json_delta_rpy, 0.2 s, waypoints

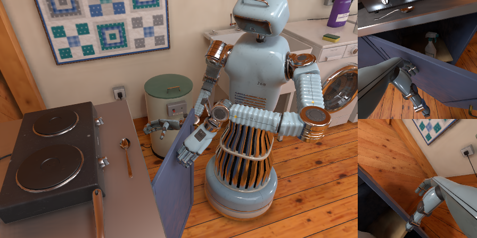R 275 -473 595, 96 -9 -26, -9 -100 0, 99, tips 16 31 129, 25 147 127, 6 147 127, -12 147 123, -27 150 106. L 468 -140 779, -55 -10 -83, -76 47 45, 108, tips 16 -23 126, 25 -155 127, 6 -155 127, -11 -156 122, -28 -156 103. Camera 1170 177 1512, -70 -38 -60, -46 89 -3

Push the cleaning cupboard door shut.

{"right": {"position": {"x": -0.3, "y": -0.1, "z": 0.1}, "grip": 0.93, "thumb": {"thumb_x": -0.2, "thumb_y": -0.3, "thumb_z": 0.0}, "index": {"index_x": -0.5, "index_y": -0.3, "index_z": -0.8}, "middle": {"middle_x": 0.9, "middle_y": -0.1, "middle_z": -0.1}, "ring": {"ring_x": 0.1, "ring_y": -0.6, "ring_z": 0.3}, "little": {"little_x": -0.8, "little_y": -0.5, "little_z": 0.0}}, "left": {"position": {"x": 15.7, "y": -79.8, "z": -9.1}, "rotation": {"roll": -11.8, "pitch": 4.6, "yaw": 9.2}, "index": {"index_x": 0.2, "index_y": -0.2, "index_z": -0.1}}}
